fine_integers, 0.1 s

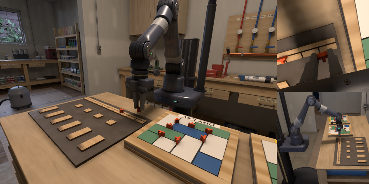R 547 82 76, 1 1 -100, 3 100 1, 21. Base. Camera 968 419 290, -75 -61 -27, -63 77 2
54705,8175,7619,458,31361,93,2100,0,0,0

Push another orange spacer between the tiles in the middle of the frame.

54836,13127,10193,296,31376,90,0,0,-9,0
